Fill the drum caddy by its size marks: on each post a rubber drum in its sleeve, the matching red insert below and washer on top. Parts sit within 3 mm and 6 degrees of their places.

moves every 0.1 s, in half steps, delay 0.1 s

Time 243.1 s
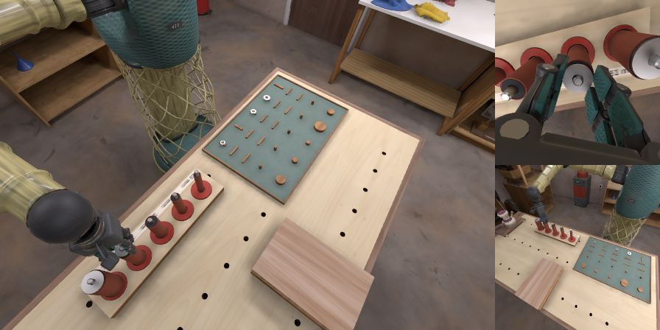C558 R429657287500600499408500460033e331577354

R502508502e502506498
hold
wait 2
R500498502500500500510
hold
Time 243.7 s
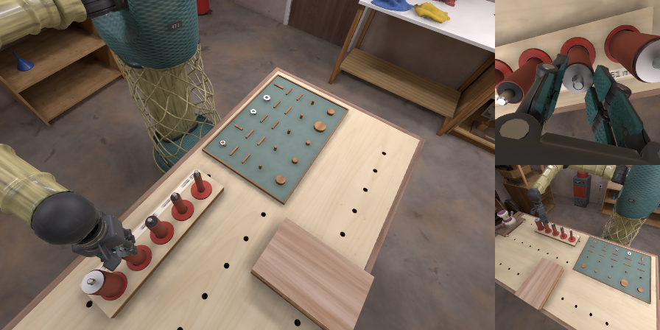C558 R429658287500600499408500460033e331579354

hold
hold
hold
hold
hold
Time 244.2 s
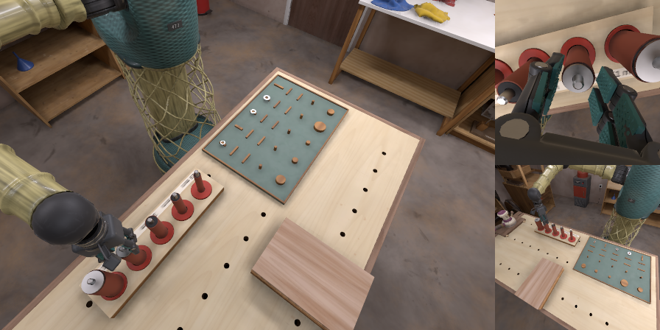C558 R429658287500600499408500460044e331579354

hold
R500492500
R500480500
R503460506500498502500
R507436513500496502500
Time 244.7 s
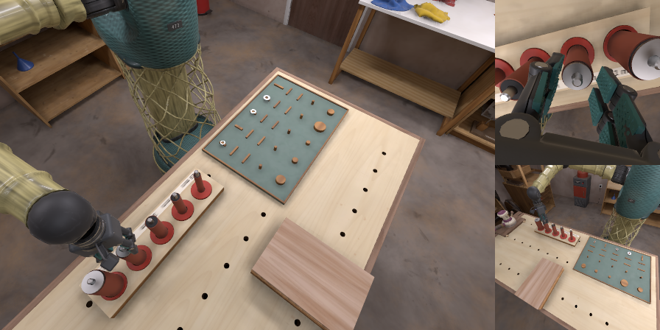C558 R428655287500600499408500460044e331578354

R522430532500494500505
R537446560500492500500e498484504
R549470579500492500500e502490502
R554492587500492500500e508490499
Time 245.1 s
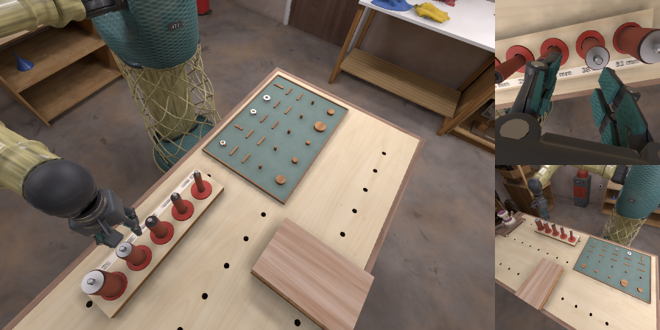C558 R434643296500600499411500455049e330573356

R554506589502494500500e514492497
R554510593502494500500e518490496
R554512591502494500500e523494493
R556510591502492500500e527490493
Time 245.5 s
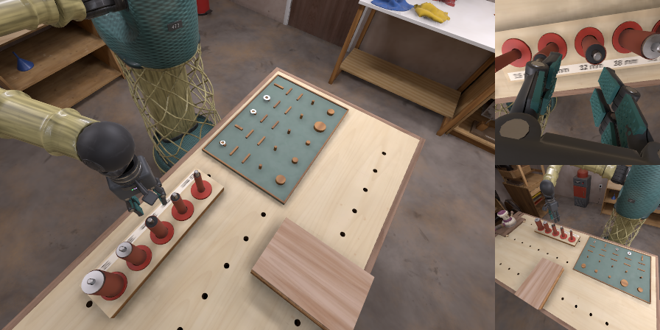C558 R446644316500600499413499451049e333571355

R558512592502492500500e537492490
R558512592500494500500
R556512591500494500500
R554510591502494500500e545488491
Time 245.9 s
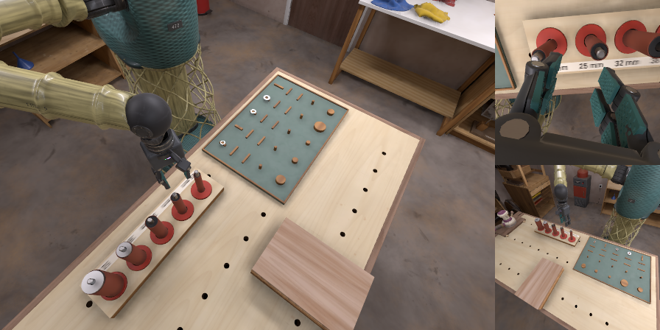C558 R458647336499600499416499446049e340568353

R554510591502494500500e549490491
R556512591502492498500e553492490
R556512589502492498500e559488492
R554512591502494500500e566488493
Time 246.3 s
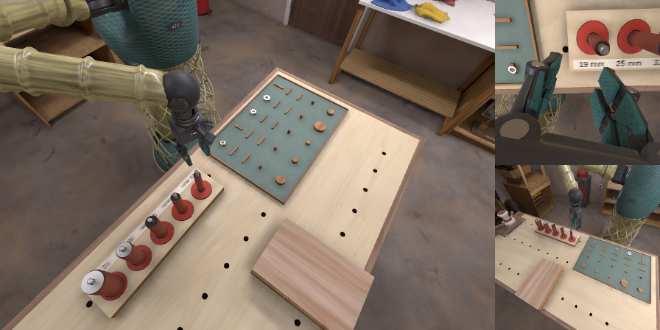C558 R470649356500600499419499441049e352565352

R556510591500494500500e570488495
R556510591500492500500e574488496
R554510589502492500500e576488498
R554512589502494498500e579490502
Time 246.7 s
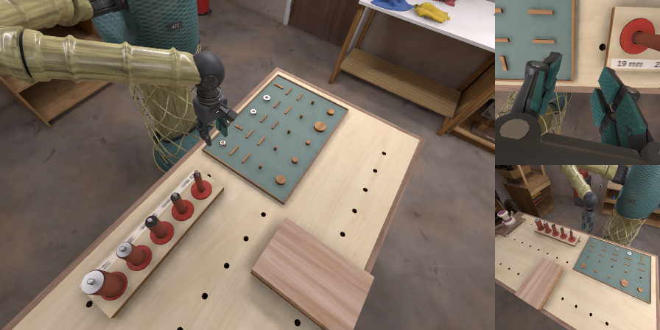C558 R483652376499600499422499437049e368562350

R554512589502494498500e583490505
R554510591502494500500e587494507
R556510591500492500500e592494510
R554512589500492500500e592496514
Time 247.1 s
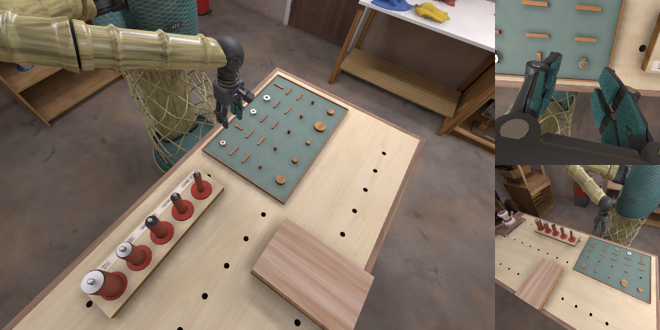C558 R495654396500600499425499433049e387560351

R554512589502494500500e590498517
R554510591502494498500e593498522
R556510591500492498500e593498526
R554512591500492500500e596502530
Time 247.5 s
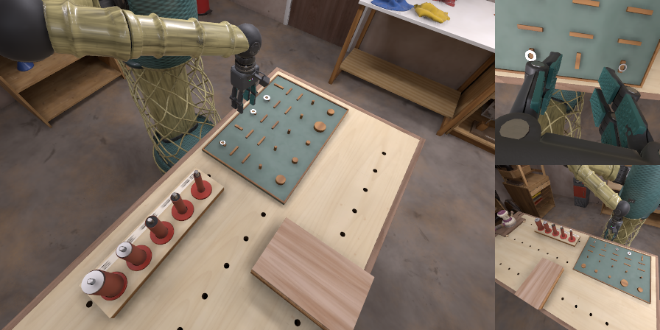C558 R507657416500600499429499430049e408559356

R554512591502494500500e594504534
R554512589502494498500e590506537
R554516587502492498500e591510541
R554522587500492498500e591514545
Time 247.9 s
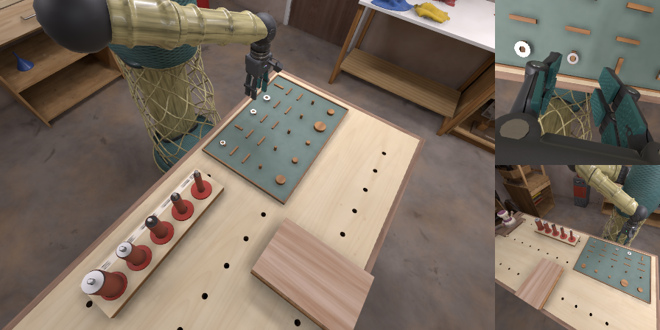C558 R519660436500600500433499426049e430559363

R551536583500492500500e587526543
R546552576500492500500e583534543
R536566558500492498500e570540537
R522574540502492498500e551546523
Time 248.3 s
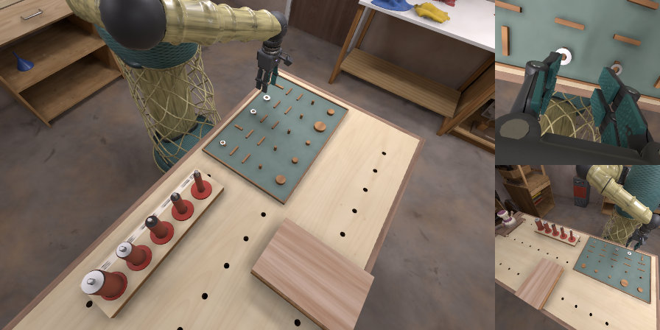C558 R530669454499600499438499422049e450564374

R512564521e532540513
R505546508500498498500e514528502
R500526500500498498500e506516501
R498510500
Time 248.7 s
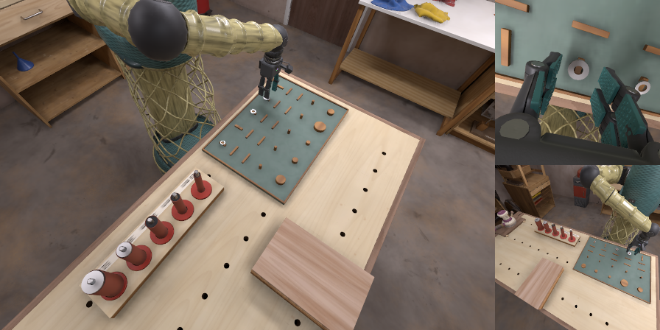C558 R532682458500600500440500420049e459573378

hold
hold
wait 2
R500500498
R500502496
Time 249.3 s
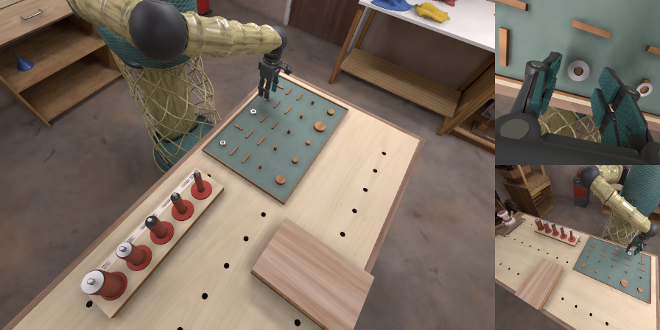C558 R532682458500600500441500419049e459573378

hold
hold
hold
R500512500
R500526502
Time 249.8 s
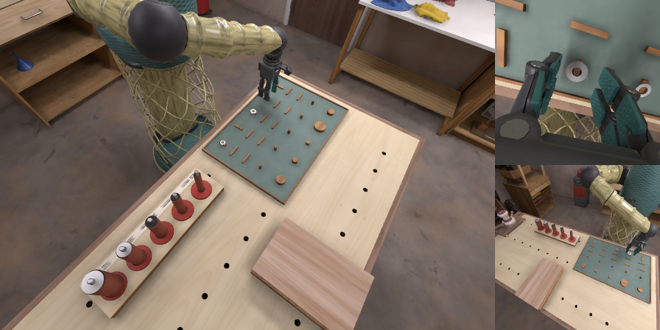C558 R532683457500600500441500419049e458573377

R500530502
R500524502e506520499
R500514500
hold
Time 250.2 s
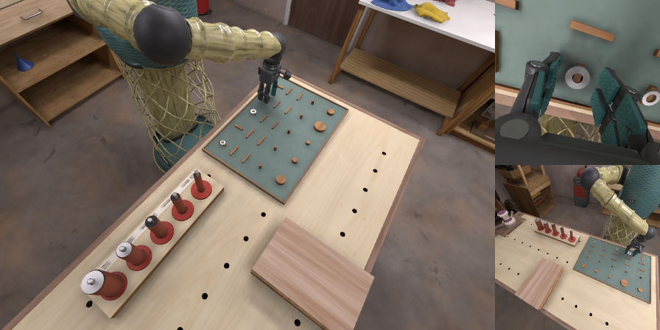C558 R532688458500600500441500419049e460577378

R500500500
R500498502500500500460
R500498500500500502460
R500500500500500500460
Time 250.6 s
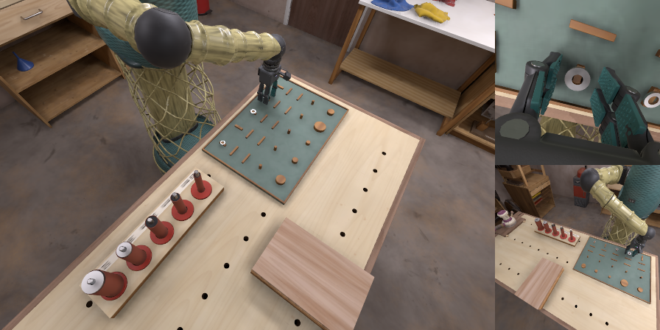C558 R532689458500600500441500419047e460577378

R500500500500500500472
hold
R500494500
R500486500
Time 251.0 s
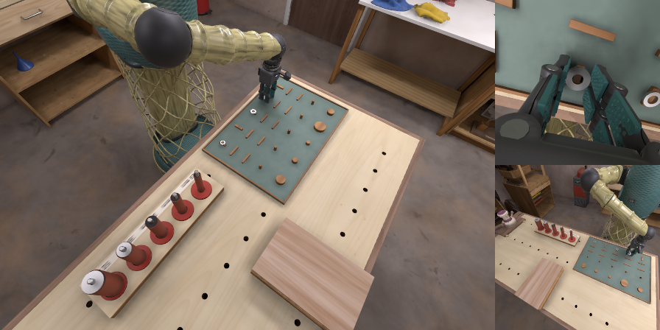C558 R532689457500600500441500419027e460577378

R500474500
R500468502
R500472502e494488499
R500482500
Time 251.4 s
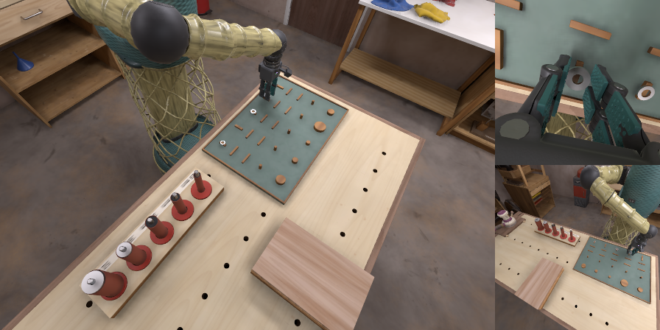C558 R532684457500600500441500420027e459574378

R500492500
hold
hold
hold
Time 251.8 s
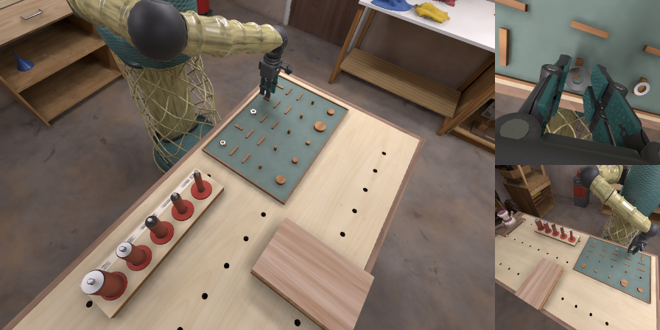C558 R532682457500600500441500419027e458573378

R498486498
R495472492500502500500
R483460474500506500500e466476480
R471454451500508500500e444472466
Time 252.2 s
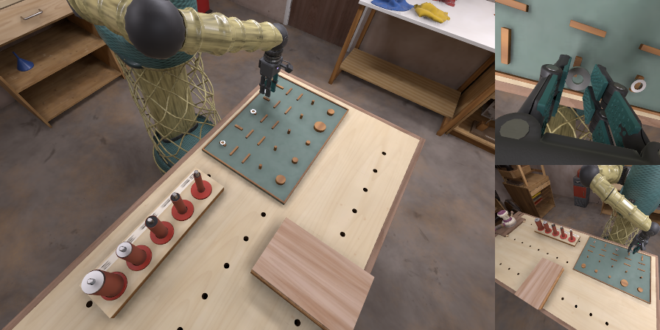C558 R532679457500600500440500420027e457570377

R458462428500508500500e425474454
R449474415500508500500e414482449
R448478409500508500500e408486449
R448478411500508502500e409484455
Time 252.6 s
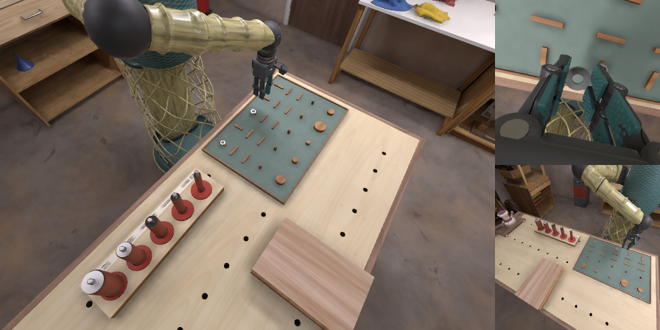C558 R523670442501600500435500424027e441565367

R446480411500508502500e407486460
R446480409498508502500e406488464
R446478409498508502500e404490468
R446478409500508500500e402492472
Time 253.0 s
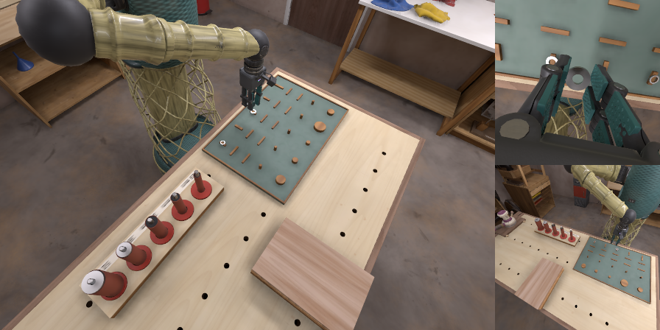C558 R511666422500600500431500428027e420562358

R448478409500508500500e401490476
R446478411498508500500e406496482
R448480411498508502500e408500484
R448478411498508502500e410500487
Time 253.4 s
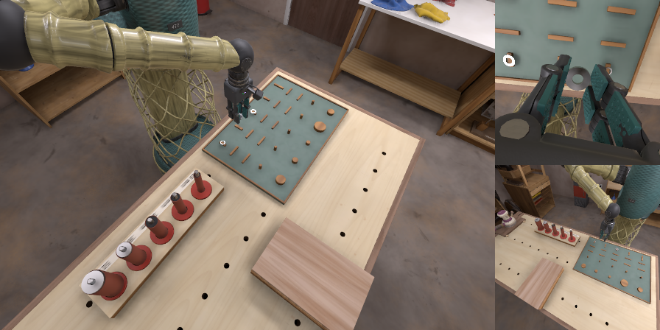C558 R499661402501600500426501432027e397561352

R448478411500508500500e411500493
R446480411500508500500e409502496
R446480411498508502500e419504499
R448478409498508502500e420504501
